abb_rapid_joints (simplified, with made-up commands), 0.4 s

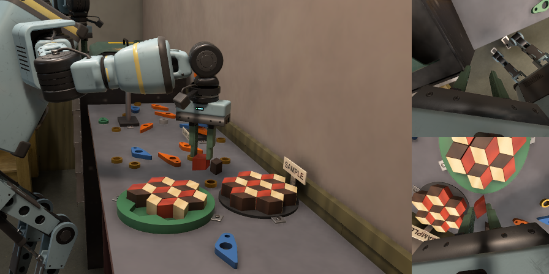R joints 128 116 -85 80 -95 100 114, 178 -771 95, 1 0 -100, -49 87 -1, 26. L joints 152 41 -92 133 120 -88 31, 326 140 200, 0 1 -100, -87 -49 0, 43. Torso joints 353. Base. Camera -400 -1413 401, 65 70 -30, 75 -66 5
T_ROB_R: MoveAbsJ [127.8,116.2,-85.4,79.7,-95.0,99.7,113.6], v10, fine, tool0;
T_ROB_R: g_MoveTo 26.2;
T_ROB_L: MoveAbsJ [152.4,40.8,-91.8,132.9,120.1,-88.0,30.7], v10, fine, tool0;
T_ROB_L: g_MoveTo 43.1;
Set_torso [353.2];
Set_base [0.0,0.0,0.0];

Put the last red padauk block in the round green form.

T_ROB_R: MoveAbsJ [124.1,127.4,-83.4,80.5,-93.7,98.4,100.2], v300, fine, tool0;
T_ROB_R: g_MoveTo 22.3;
Set_base [-0.1,0.0,0.0];
